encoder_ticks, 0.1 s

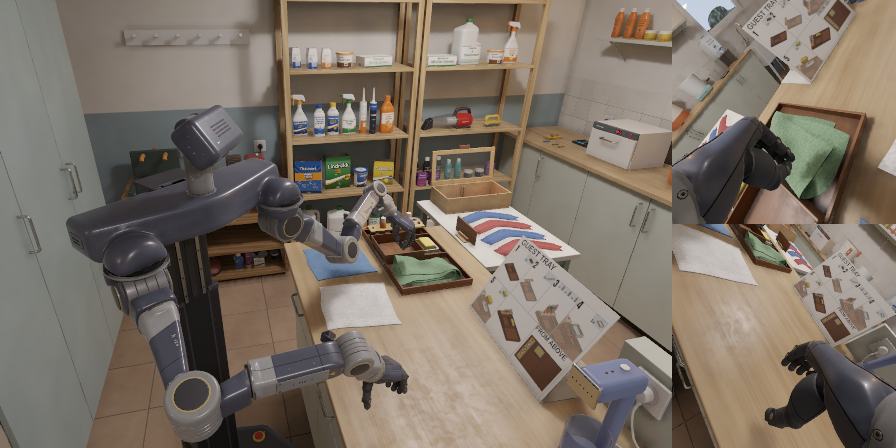R joints 13 75 -84 71 92 -58 -31, 506 83 114, 0 0 -100, 12 99 0, 68, tips 15 5 124, 21 88 125, 4 88 125, -13 88 122, -27 87 110. L joints 81 55 22 55 23 -99 -73, 197 741 112, 7 1 -100, -96 -29 -7, 0, tips 13 -41 122, 22 -49 125, 3 -51 125, -13 -50 122, -28 -53 110. Torso joints 621. Base. Camera 872 -571 927, -54 71 -45, 79 61 1
2197,2902,1096,2856,3093,1386,1694,68,15,5,124,21,88,125,4,88,125,-13,88,122,-27,87,110,2975,2675,2296,2673,2309,925,1213,0,13,-41,122,22,-49,125,3,-51,125,-13,-50,122,-28,-53,110,621,0,0,2048

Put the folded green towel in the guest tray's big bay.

2197,2901,1096,2855,3094,1386,1693,68,15,5,124,21,89,125,4,88,125,-13,88,122,-28,90,109,2961,2664,2282,2662,2307,930,1192,0,14,-42,121,23,-50,126,3,-51,125,-13,-50,122,-28,-53,110,621,0,0,2048
